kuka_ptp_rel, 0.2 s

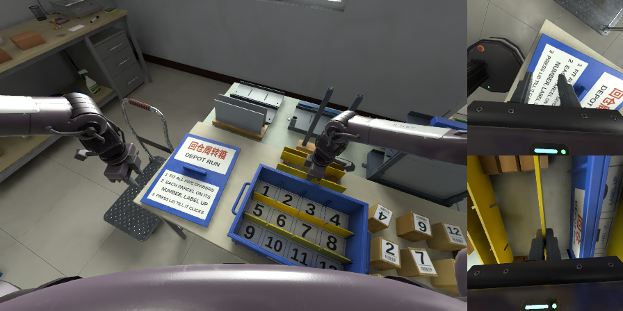R joints 85 48 -116 84 -60 0 61, 496 -304 855, -1 0 -100, -91 42 1, 3. L joints -53 128 27 111 -53 10 49, 433 324 963, 0 0 -100, 100 0 0, 40. Torso joints 812. Base. Head 0 54. Camera 130 0 1513, 58 0 -81, 0 -100 0

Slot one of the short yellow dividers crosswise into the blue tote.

R: PTP_REL {A1 5.12, A2 2.43, A3 0.79, A4 4.39, A5 -4.73, A6 1.09, A7 -0.29}
R: GRIP(0.0)
L: PTP_REL {A1 0.02, A2 0.04, A3 0.03, A4 -0.06, A5 -0.04, A6 0.09, A7 -0.01}
